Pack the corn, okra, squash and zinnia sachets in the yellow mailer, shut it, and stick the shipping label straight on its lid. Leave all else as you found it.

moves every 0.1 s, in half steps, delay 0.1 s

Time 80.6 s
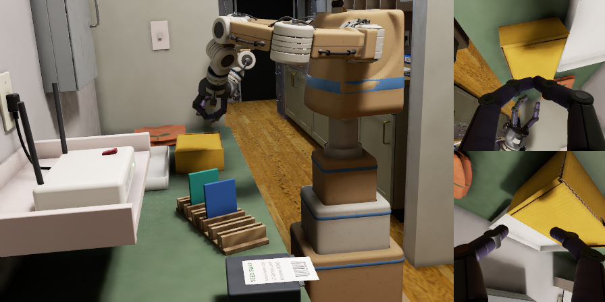C515 R478587679439575474561524425055t500464646i500536647e511515746 L484576617479583552402479494000t500511642i500500641e538519544

Lt500499499i500503499
Lt500505502i500494503
Lt500508502i500490504
Lt500505501i500493503
Lt500490496i500513493
Lt500477489i500530480
Lt500475487i500532476
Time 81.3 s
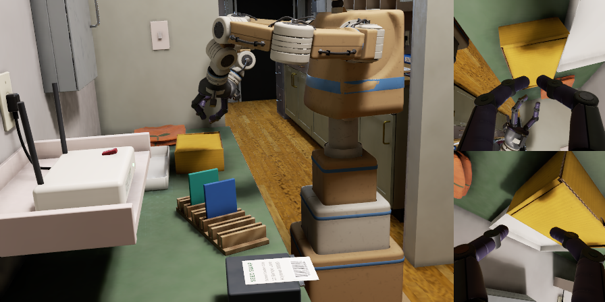C515 R478587679439575474561524425055t500464646i500536647e511515746 L484576617479583552402479494000t500512642i500499641e538519544

Lt500484492i500522485
Lt500491496i500513492
Lt500497499i500505498
Lt500504501i500496502
Lt500508502i500490504
Li500491504
Lt500495498i500506497
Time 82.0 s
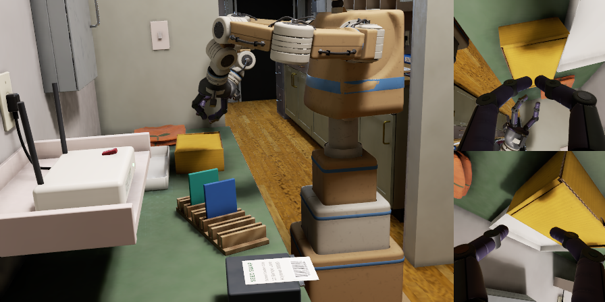C515 R478587679439575474561524425055t500464646i500536647e511515746 L484576617479583552402479494009t500518644i500492644e538519544

Lt500481491i500526484
Lt500474486i500535474
Lt500481490i500526481
Lt500488494i500517489
Lt500494497i500509495
Lt500501500i500501500
Lt500507502i500491504
